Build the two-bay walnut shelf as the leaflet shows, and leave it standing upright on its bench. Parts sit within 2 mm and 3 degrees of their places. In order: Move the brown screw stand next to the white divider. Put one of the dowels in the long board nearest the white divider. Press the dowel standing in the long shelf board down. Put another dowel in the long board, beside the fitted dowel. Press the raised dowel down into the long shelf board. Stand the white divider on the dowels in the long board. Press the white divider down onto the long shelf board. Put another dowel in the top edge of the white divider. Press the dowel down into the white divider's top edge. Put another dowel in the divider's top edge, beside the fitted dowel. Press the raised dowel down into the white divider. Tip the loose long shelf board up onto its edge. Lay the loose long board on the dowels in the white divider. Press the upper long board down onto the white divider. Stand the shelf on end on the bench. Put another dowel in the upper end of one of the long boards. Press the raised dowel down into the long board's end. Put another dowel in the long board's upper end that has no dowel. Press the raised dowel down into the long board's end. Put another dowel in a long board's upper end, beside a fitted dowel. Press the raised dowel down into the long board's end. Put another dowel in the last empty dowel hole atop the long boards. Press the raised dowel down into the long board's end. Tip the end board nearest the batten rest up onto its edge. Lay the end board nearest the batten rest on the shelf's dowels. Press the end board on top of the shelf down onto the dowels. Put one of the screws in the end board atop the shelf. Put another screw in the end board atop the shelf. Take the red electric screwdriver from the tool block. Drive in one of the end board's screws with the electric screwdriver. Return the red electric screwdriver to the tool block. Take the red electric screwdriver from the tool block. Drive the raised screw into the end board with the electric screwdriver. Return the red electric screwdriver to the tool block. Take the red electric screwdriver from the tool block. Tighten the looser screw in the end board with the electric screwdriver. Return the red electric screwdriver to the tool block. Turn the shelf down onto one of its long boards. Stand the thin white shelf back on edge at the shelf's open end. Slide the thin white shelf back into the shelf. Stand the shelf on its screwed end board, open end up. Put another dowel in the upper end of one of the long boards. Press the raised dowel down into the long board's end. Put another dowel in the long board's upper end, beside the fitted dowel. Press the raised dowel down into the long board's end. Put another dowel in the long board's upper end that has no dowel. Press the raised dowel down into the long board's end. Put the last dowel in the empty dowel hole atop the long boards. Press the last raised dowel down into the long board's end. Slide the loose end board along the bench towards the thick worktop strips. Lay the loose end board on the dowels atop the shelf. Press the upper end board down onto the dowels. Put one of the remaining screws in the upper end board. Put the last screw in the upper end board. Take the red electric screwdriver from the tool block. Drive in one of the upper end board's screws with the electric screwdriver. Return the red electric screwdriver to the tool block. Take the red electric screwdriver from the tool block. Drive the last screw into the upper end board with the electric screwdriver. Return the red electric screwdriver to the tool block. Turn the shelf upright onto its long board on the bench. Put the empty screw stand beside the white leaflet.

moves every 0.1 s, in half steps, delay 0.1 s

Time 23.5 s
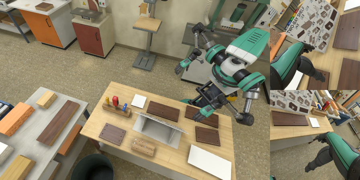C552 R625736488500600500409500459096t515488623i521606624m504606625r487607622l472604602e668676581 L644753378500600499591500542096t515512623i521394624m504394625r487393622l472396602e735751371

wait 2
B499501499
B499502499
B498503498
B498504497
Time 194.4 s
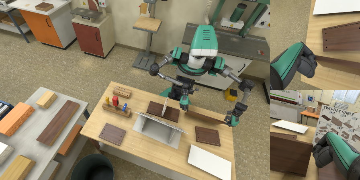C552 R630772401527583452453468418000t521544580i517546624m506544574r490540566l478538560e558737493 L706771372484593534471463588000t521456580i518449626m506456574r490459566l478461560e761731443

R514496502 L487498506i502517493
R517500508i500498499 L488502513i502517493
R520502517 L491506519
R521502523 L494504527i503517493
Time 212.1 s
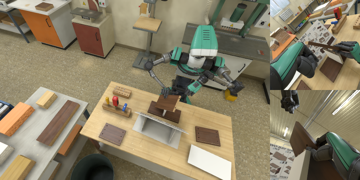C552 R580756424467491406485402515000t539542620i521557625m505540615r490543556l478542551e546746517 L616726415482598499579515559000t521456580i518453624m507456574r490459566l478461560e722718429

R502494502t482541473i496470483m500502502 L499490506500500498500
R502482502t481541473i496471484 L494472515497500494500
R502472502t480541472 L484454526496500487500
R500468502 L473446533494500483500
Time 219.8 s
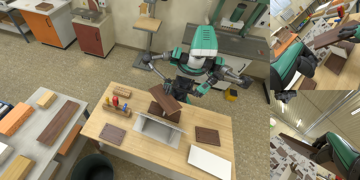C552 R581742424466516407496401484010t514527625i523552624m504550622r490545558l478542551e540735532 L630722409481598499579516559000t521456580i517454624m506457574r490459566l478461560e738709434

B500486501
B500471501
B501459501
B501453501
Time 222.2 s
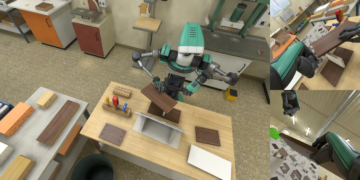C552 R568743428495515401506401485010t515527625i523552624m504550622r490545558l478542551e514735540 L612723412481598499579516560000t521456580i517454624m506457574r490459566l478461560e717712445

R534498488499476506500e502492488 L522500485
R534498488497476506500e500490488 L522504485
R534498488497476504500e502494484 L522508485
R532500488499476504500 L516520488
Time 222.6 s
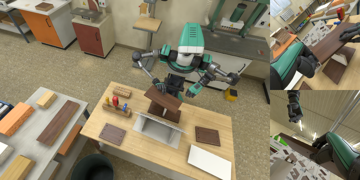C552 R576744425512515402512402487010t515527625i523552624m504550622r490545558l478542551e514734537 L617724408481598499579516560000t521456580i517454624m506457574r490459566l478461560e720713446

R532500488499476504500 L509534493
R532500488497476506500 L500546498
R530500488497478504500 L492550503
R525510491497484504500 L489552507
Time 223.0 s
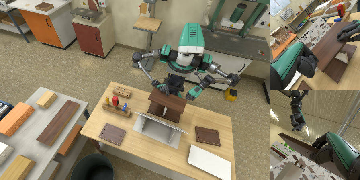C552 R583745423528515405517402489010t515527625i523552624m504550622r490545558l478542551e515734533 L617733407481598499579516560000t521456580i517454624m506457574r490459566l478461560e722717446

R517518496498490502500 L489552507
R508526499500494502500 L489548505
R502526500500498500500 L491540505
R500516502 L495524505
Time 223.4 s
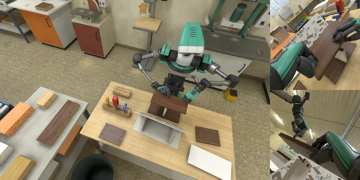C552 R585750422533516407519402490010t515527625i523552624m504550622r490545558l478542551e516736530 L615744408481598499579516560000t521456580i517454624m506457574r490459566l478461560e722721446

L500508502
hold
R502496502498500500500
hold
R500498500
L498498502
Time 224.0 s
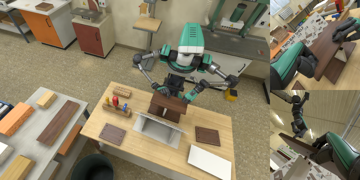C552 R585751422533515407518402490010t515527625i523552624m504550622r490545558l478542551e516736530 L614745408481598499579516560000t521456580i517454624m506457574r490459566l478461560e722721446

hold
Rt504559463m501492496
hold
hold
R497502504 L502508502
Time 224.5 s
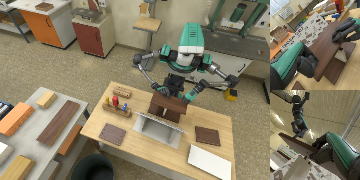C552 R585751422533515407518402490010t515527625i523552624m505551623r490545558l478542551e516736529 L614745408481598499579516560000t521456580i517454624m506457574r490459566l478461560e722721446

R495506507 L500516502e508500503
R495508507e498494502 L500520502
R495506507e500496500 L500516502
R497502504
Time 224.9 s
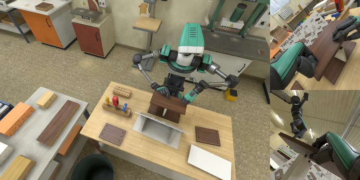C552 R584753423533516407518402490010t515527625i523552624m505551623r490545558l478542551e516736530 L614748408481598499579516560000t521456580i517454624m506457574r490459566l478461560e723722446

L502502502
hold
hold
L500498500
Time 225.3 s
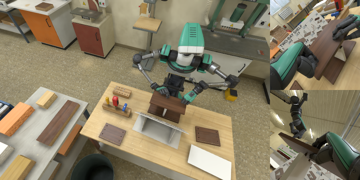C552 R584753423533515407518402490010t515527625i523552624m505551623r490545558l478542551e516736530 L614749408481598499579516560000t521456580i517454624m506457574r490459566l478461560e723722446

hold
R500496502
R498496502
hold
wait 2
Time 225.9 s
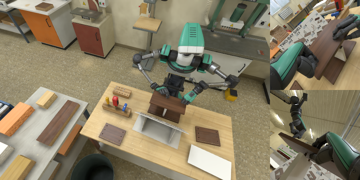C552 R584753423533515407518402490010t515527625i523552624m505551623r490545558l478542551e516736530 L614749408481598499579516560000t521456580i517454624m506457574r490459566l478461560e723722446

R502500502 L500502502
R504502503498502500500 L500506502
R504504501 L502508500
R502504500 L502506500
R500504502
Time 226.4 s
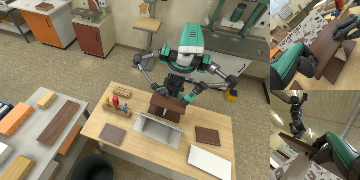C552 R584754423532515407518402490010t515527625i523552624m505551623r490545558l478542551e516736530 L614751408481598499579516560000t521456580i517454624m506457574r490459566l478461560e723722446

L500502502
L500500502
hold
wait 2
L487484506
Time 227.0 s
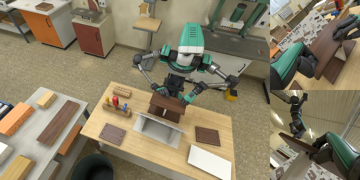C552 R584755423532515407518402490010t515527625i523553624m505551623r490545558l478542551e516737530 L614751408481598499579516560000t521456580i517454624m506457574r490459566l478461560e723722446

L470470510498500502500
L446474511494502503500
Ri495480490m500492496 L430486509487502504500
L421496506485502504500
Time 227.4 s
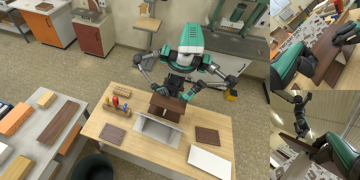C552 R584755423532515407518402490010t515527625i523553624m505551623r490545558l478542551e516737530 L606747410480598496579519558000t521456580i517454624m506457574r490459566l478461560e715720443

L419498505485504506500
L427504504485504506500
L441508504487502504500
L466518501492500503500
